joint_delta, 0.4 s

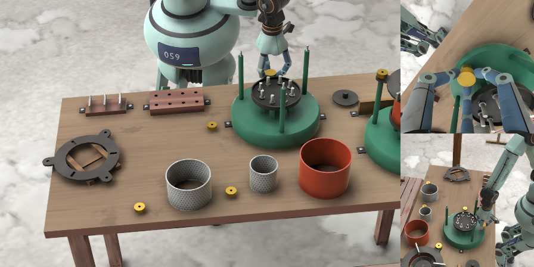R joints -58 24 123 -14 30 35, 195 344 99, 0 -1 -100, 82 58 0, 29, tips 0 -23 146, 19 11 146, -19 11 146. Torso joints 278. Base. Camera 1800 667 1289, -71 -25 -66, -29 96 -5

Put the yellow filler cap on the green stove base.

R498525493480493521485t500515494i483489491m518489490
